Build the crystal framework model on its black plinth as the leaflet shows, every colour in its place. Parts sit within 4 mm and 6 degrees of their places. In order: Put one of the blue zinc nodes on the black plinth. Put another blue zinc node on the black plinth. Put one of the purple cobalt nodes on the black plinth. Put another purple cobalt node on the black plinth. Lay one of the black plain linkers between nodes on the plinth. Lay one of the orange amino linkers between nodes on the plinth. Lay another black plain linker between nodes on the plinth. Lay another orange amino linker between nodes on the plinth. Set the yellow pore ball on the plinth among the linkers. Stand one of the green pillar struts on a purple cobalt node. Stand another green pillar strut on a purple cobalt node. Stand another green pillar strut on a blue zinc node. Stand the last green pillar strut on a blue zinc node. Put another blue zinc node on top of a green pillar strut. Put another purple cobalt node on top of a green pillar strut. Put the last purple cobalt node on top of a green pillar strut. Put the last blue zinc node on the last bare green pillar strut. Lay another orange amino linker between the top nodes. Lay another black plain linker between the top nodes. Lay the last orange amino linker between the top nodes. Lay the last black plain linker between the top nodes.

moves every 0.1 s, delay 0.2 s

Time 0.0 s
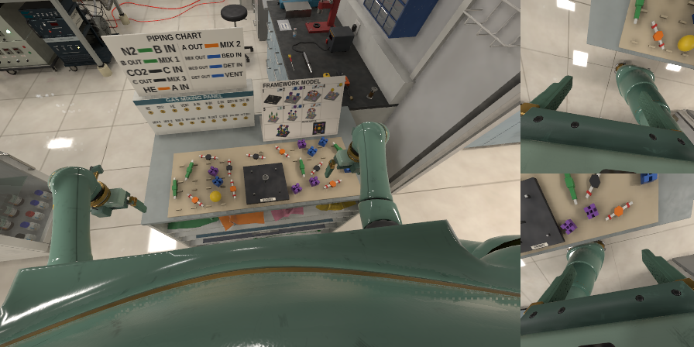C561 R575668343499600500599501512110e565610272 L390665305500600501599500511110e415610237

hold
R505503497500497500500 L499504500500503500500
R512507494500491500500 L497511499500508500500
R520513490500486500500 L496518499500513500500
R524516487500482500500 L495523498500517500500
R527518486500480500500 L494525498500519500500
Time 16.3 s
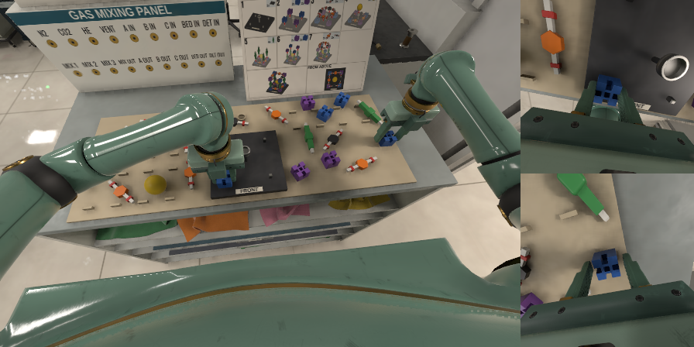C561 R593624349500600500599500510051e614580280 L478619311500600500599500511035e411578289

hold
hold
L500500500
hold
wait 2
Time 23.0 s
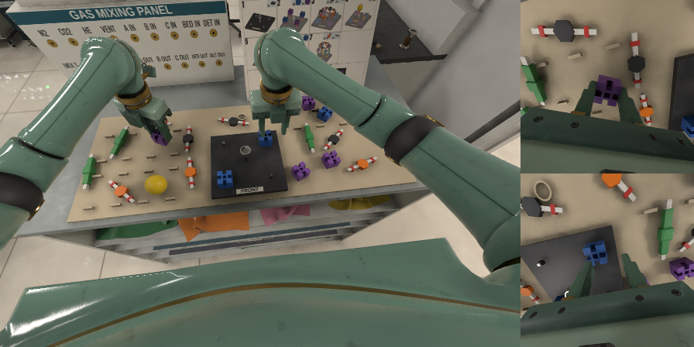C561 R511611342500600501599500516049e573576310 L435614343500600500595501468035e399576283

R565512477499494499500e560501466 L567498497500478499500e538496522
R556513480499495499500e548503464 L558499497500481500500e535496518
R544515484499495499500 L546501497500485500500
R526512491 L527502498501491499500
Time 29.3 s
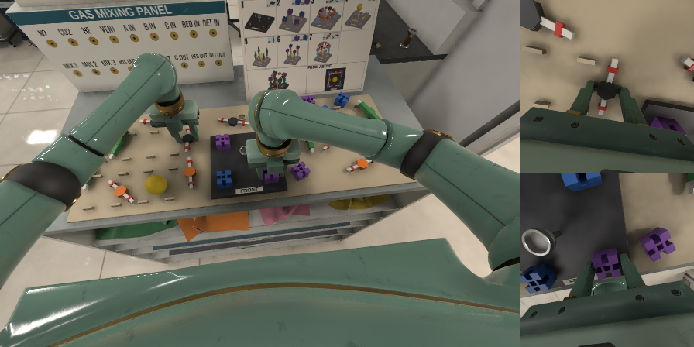C561 R507620315500600500599500514048e577581306 L446626350500600500600500509031e410579287

R500496499 L501496499500500500490
R500486501500499500500 L501485499500500500490
R501476506500498500500 L504474497
R503475521500493500500 L516470488499500500500
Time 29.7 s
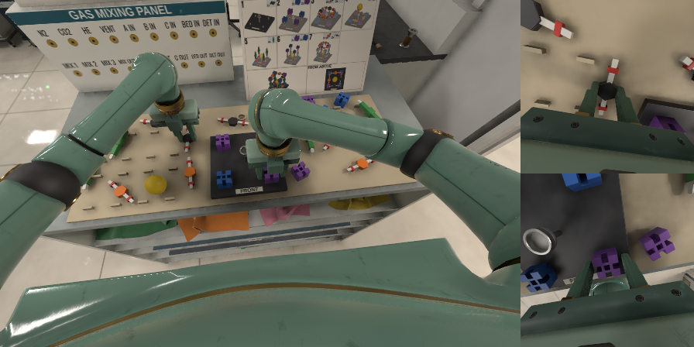C561 R507619315500600500599500514047e577580306 L447625349500600500600500509028e410579287

R505480536500489500496e498489507 L528474478497499500500
R506487546500486500500e493498503 L537478472496498500500
R506493550500484500500e490500503 L541482469496498500500
R506496553500483500500e489495505 L543488467496498499500
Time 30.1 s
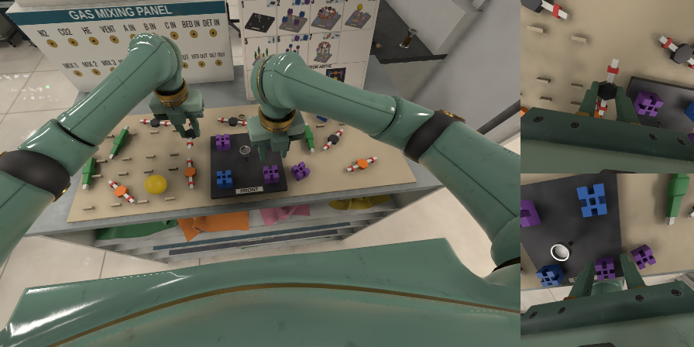C561 R508610325500600500597500525043e577574311 L454614344500600499600500509028e408574290

R506498554501483500500 L542494467496498499500
R506501554501484500500 L536500472
R506507552501484500500 L527504479497499500500
R505514551501484500500 L515504488
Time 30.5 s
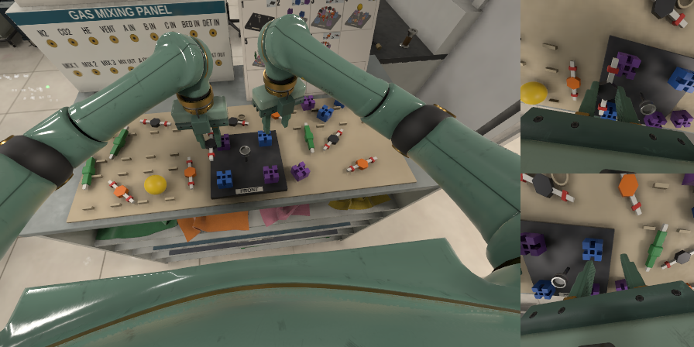C561 R510609347500600499588500548043e572572312 L471610331500600494599500512028e411570294

R505519547501485499500
R505518539501488499500 L501500499
R504514529502491500500
R502508516502494500500
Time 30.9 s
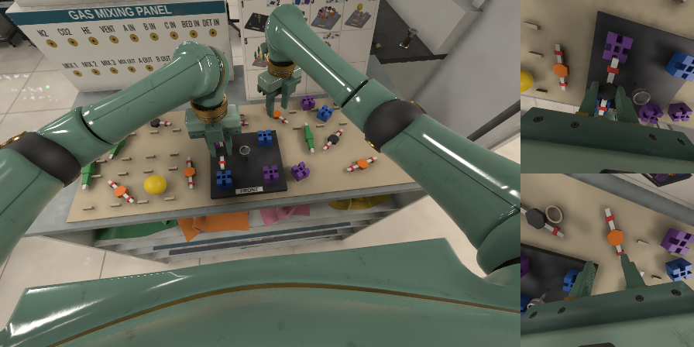C561 R512615368500600498576501565043e559571314 L476611326500600492599501513028e414570295

R501503506
R500500501502500500500
hold
hold
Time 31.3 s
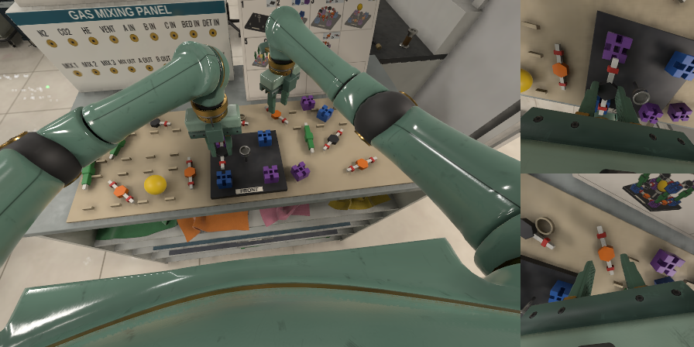C561 R512617374500600499571500570043e553567315 L477611326501600492599500513028e415570295

R498504500500499500500 L500501499
R497509501 L500501499500501500500
R498514500 L499502498
R500516500 L500502499
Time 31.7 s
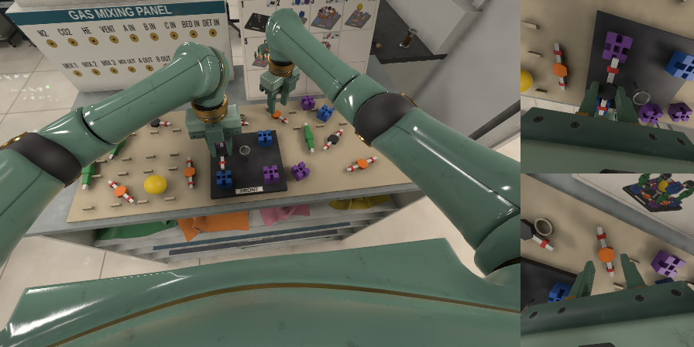C561 R512619374500600500571500571043e553568315 L477611326501600492599500513028e415570295

R500515499 L500505499
R500510500 L500508499
R500506499 L500511501e503512494
R500504499 L500511502501501500500
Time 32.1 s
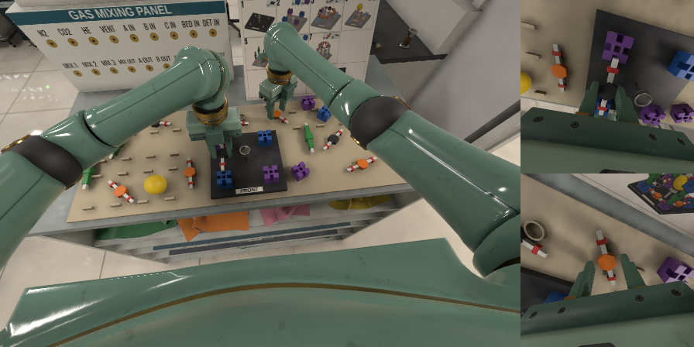C561 R512625374500600500571500571043e552569314 L476613326500600492599500512028e415571294

L500510501504501500500
L500508500507500501500
L500506500506500501500
L500504499504500501500
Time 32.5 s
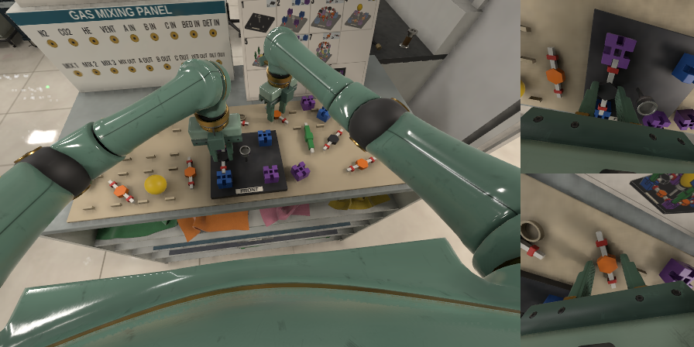C561 R512627374500600500571500571043e551570314 L476617327501600494599500511028e416576292

L500501499502500500500
L500501499
hold
hold
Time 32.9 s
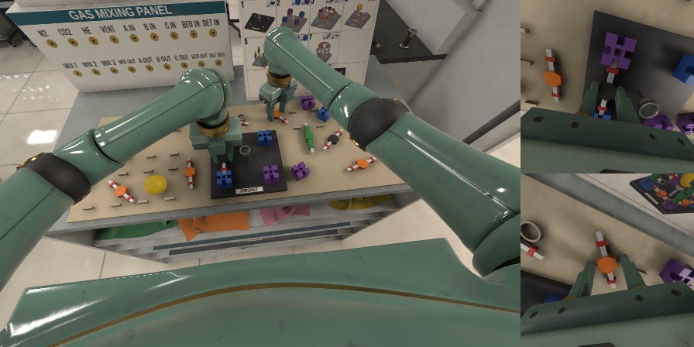C561 R512627374500600500571500571043e551570314 L476618327500600500599500511028e415578291

L500499500
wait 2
L500500499
R500499500500500500460 L500500499500500500513
R500499500500500500460
R500499500500500500471
R500500499
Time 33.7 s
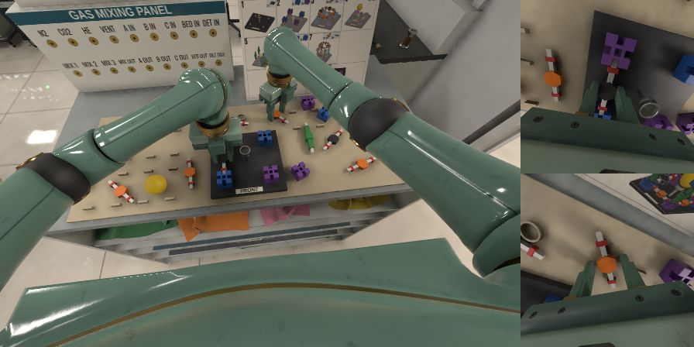C561 R512626374500600500571500571029e551570314 L476618327500600500599500511033e415578291

R499495499 L500495500
R499481498500499500500 L498484501500499500500
R497470492501496500500 L491476506501494500500
R493468478501491501500 L478478514500486500500
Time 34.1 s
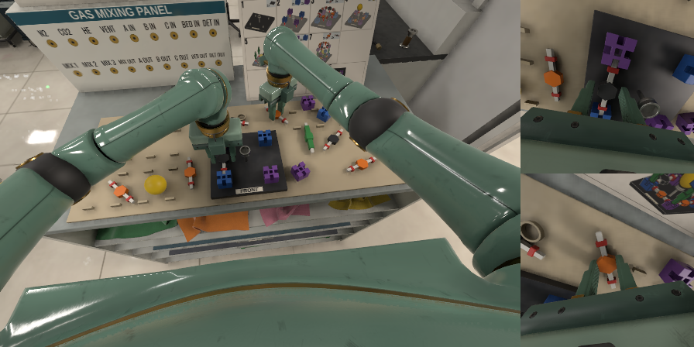C561 R512626374500600500571500571028e551570314 L476618327500600500599500511041e415578291

R489472465500486501500 L467485521500478500497
R486476458500482501500 L460492526500474500500e481491496
R484480455499480501500 L456499528500472500500e484496493
R484484453499480501500 L455504529500471500500e486498493
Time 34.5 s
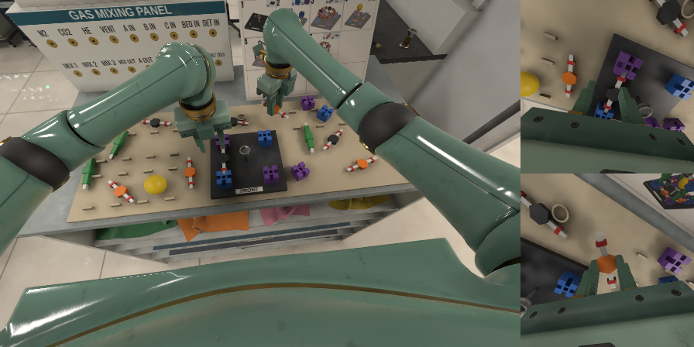C561 R509614366499600502562499578028e558573313 L468610332500600500596500529038e409570293

R484487453500480501500e517493503 L456506529501471500500e489497495
R484489452499480501500e515490505 L456507528501472500500e492498496
R484490453499480501500 L456507529501472500500e495497498
R484493453499480502500 L456507529501472501500e498496501
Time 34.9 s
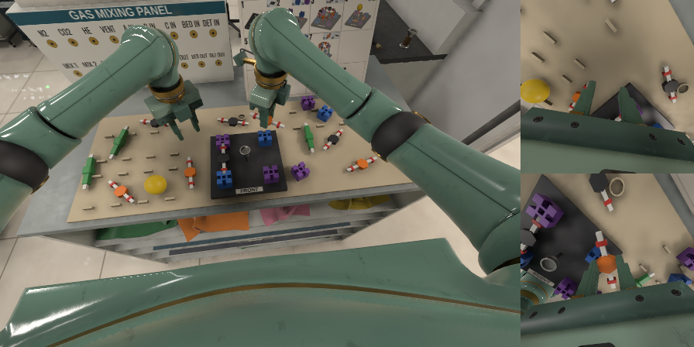C561 R503607348497600503538498593028e565574312 L450611344500600500576500565038e403568290

R484498452499480502500 L456507529501471501500e501495504
R484505452499480501500 L456507528501471500500e504494507
R485513456499481501500 L459507526501474500500
R488520465499485501500e496513492 L468505521501479501500
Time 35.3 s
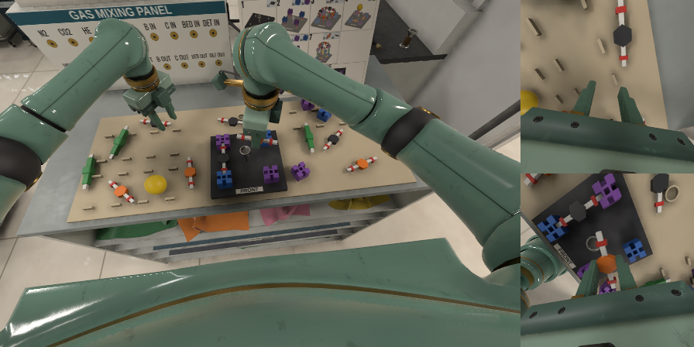C561 R497604328494600502511499599028e567574312 L432614356500600499544501590038e402566291

R493519476499490501500e499511493 L479504514501486501500
R497511488e500507496 L490501508
hold
hold
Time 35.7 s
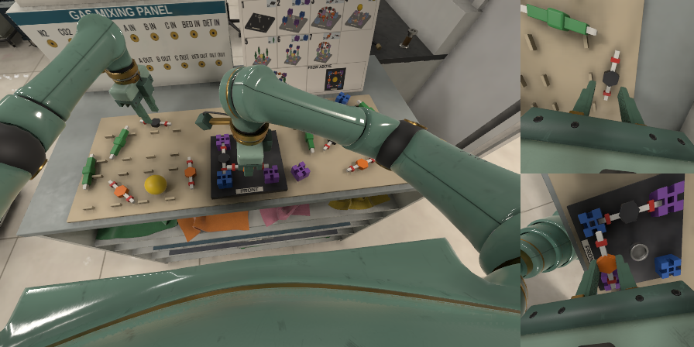C561 R492611314493600499489500599028e565579309 L418617365500600499514501599038e406563294

hold
hold
R500501500500499500500 L501504500
L501509500
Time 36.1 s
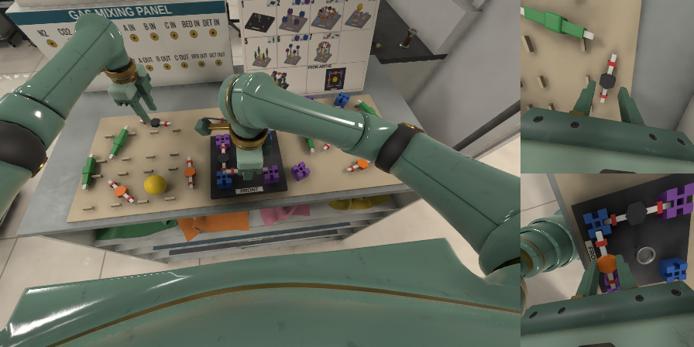C561 R492612313492600499488500599028e565580309 L418617366500600500513500599038e406563294

R500502499500499500500 L501515500
R500502499500499500500 L500518499
R499504499 L500515499
R500507500 L500511500
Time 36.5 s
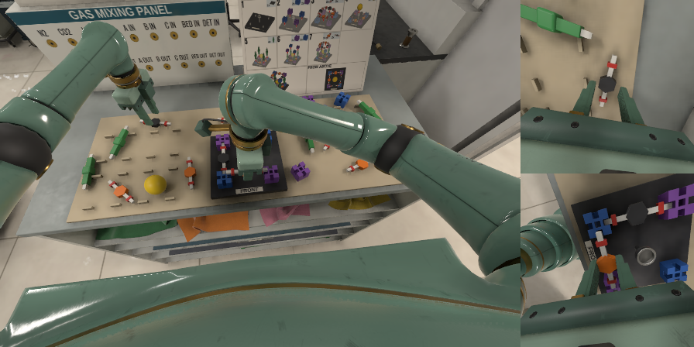C561 R492612313492600499486500599028e565580308 L418621366500600500513500599038e407564294

R502510500 L500507500
R503511500 L501504499
R502510500501500497500
R501508500502500495500
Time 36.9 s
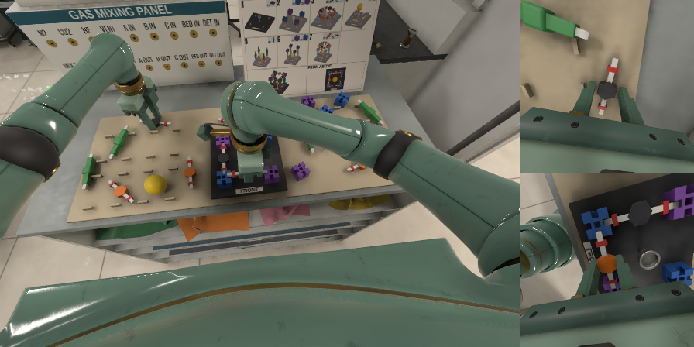C561 R492616313492600498486500599028e565582307 L418626366500600500513500599038e408566294

R500506500501500495500
R500504499500500496500 L500499500
hold
hold
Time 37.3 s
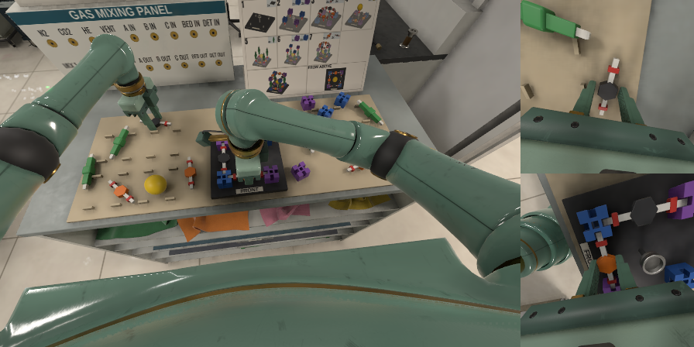C561 R492619313499600500486500599028e563582307 L418626366500600500513500599038e408567294

hold
R500500500500500500500
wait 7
R500500500500500500513 L500500500500500500462
hold
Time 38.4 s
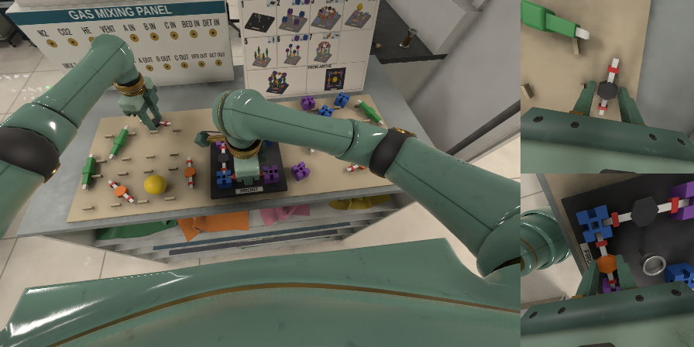C561 R492619313500600500486500599028e562581308 L418626366500600500513500599038e408566294

hold
R500499499
R501496499 L501496499
R503485500500499501500 L502484499
R510475501 L506473498500499500500
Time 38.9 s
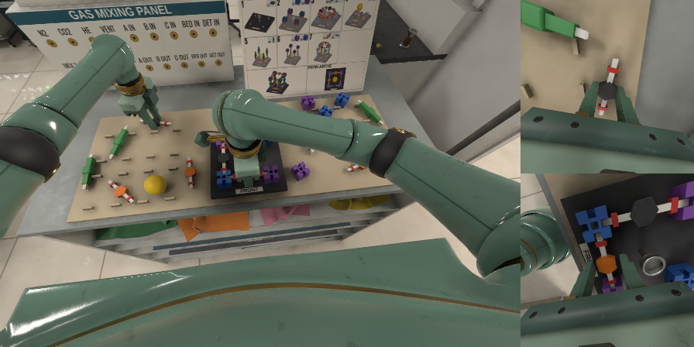C561 R492619313500600500486500599041e562581307 L418626366500600500513500599028e408566294

R527476504500497500500 L522472493500497499500
R544484506500495500503e541489501 L538478488499496499500
R555492508500494500500e550498491 L548484485499496499500
R559499509500494499500e553502484 L553488484499495498500
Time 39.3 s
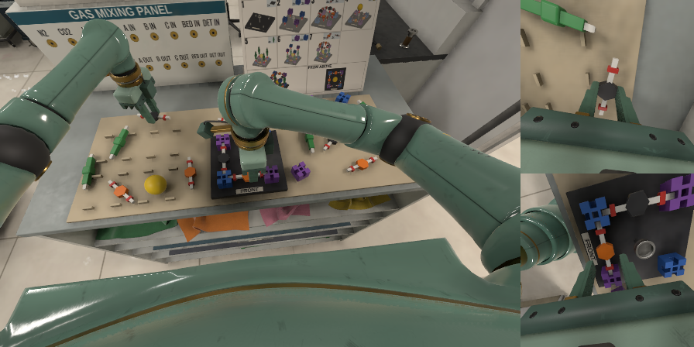C561 R497611314499600500484500599041e568575311 L422618365500600501511499599028e406565294

R559504510499495499500e552504478 L554491483499494498500
R557507509499495499500e548505474 L553492483499494498500
R551507508500495499500e540504474 L548492485500496498500e507488508
R544506507500495499500e532503476 L543492488500497498500e498462513
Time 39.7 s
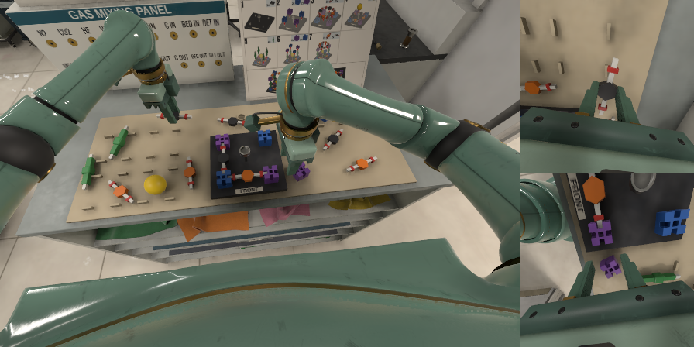C561 R517609317499600500477499597044e589575305 L439613359502600500505500600028e407565294

R540505506500496499500e528502476 L539492489500496497500e498438517
R544506506500496499500e529501474 L541492488500495497500e509427518
R549506507501495499500e530500471 L545492487500495497500e524427516
R554507508501494499500e529499468 L549496485500495498500e539434513
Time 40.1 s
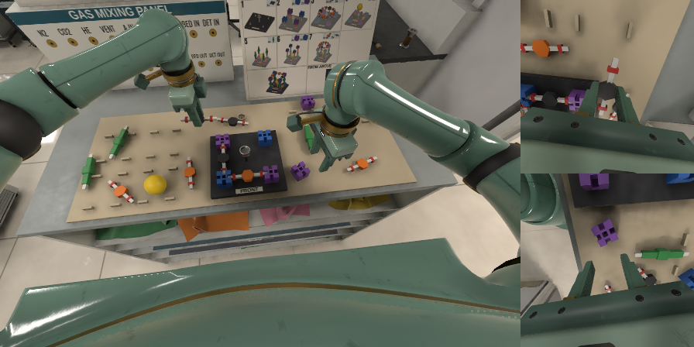C561 R536612321499600500470500595044e603577295 L458610354503600500500500600028e409552299

R556508509500494499500e527498467 L551499485501494498500e549444509
R551508508500495499500e522497471 L545504487501495498500e549461505
R541507506500496499500e516497478 L536507490501496498500e541477502
R524504504e509498487 L522505494e526489501
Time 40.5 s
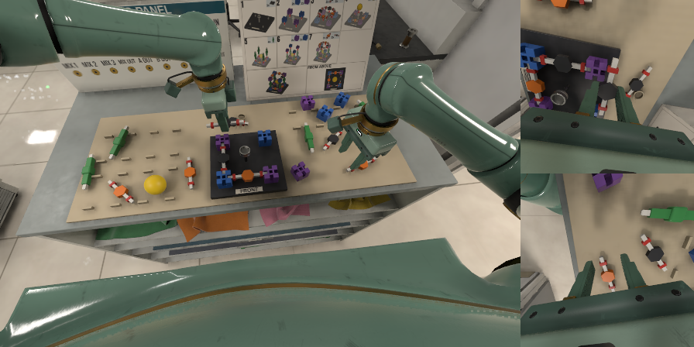C561 R560615325499600500462500593044e616577282 L480609346506600500491500600028e423525305

R509501502
hold
L499500500
R500500499
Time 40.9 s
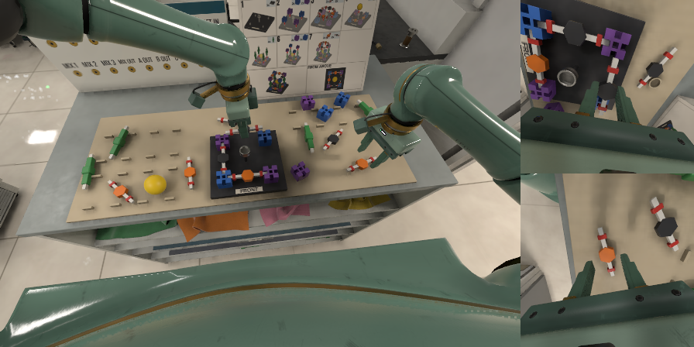C561 R571617327500600500459500591044e620576276 L490611343507600501488500599028e435519306

hold
hold
L501499499
hold
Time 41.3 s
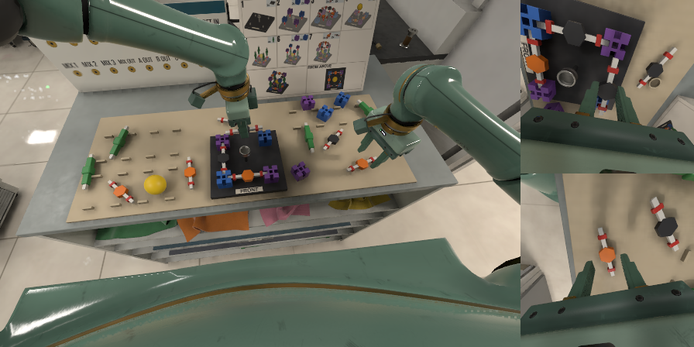C561 R571617327500600500459500591044e620576275 L490611343508600501488500599028e435519306

hold
hold
R499504500500499500500 L499500499
R499509500500498500500 L499501498
R500514499 L498502497500501500500
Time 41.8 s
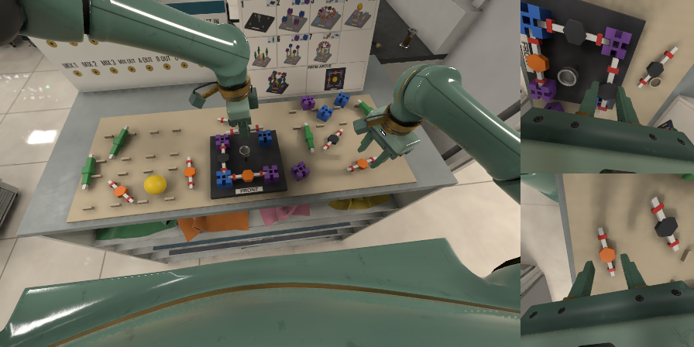C561 R571617327500600500459500591044e620576276 L490611343508600501488500599028e435519306

R500516499 L498503497
R500514500 L499507498
R500511500 L499511499
R500507500 L498514499
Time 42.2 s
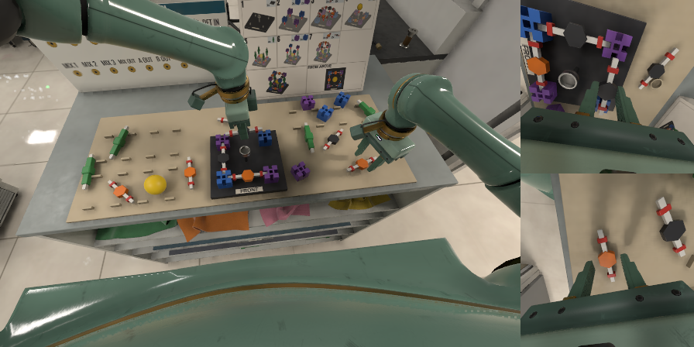C561 R571623327500600500457500590044e619579274 L489612342508600501489500599028e434519306

R500504499 L497513499
L498510499499500503500
L500507500499500507500e521500501
L501506500500500507500e522497500
